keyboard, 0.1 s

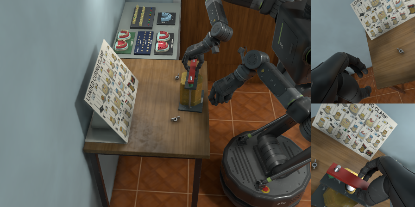R 143 1019 1262, -4 100 -3, -98 -3 17, 21, tips 15 29 124, 24 65 125, 6 65 125, -10 43 56, -22 42 51. L 231 967 992, 0 100 0, 99 0 15, 28, tips 14 -26 124, 24 -68 126, 6 -68 125, -10 -41 66, -22 -39 59. Base. Camera 1219, -2 70 71, 100 3 0

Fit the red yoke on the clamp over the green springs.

R> f1 x15 L> x1
